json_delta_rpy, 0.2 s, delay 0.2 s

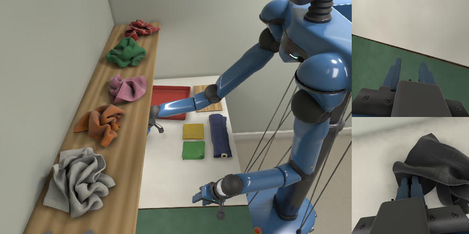R 760 -205 779, 58 0 -82, 0 -100 0, 9. L 427 252 847, 52 -21 -83, -85 0 -53, 39. Base. Camera 444 809 1855, 6 -73 -68, -100 -1 -8

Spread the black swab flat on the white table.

{"right": {"position": {"x": -4.5, "y": 10.6, "z": 0.0}, "grip": 0.13}}
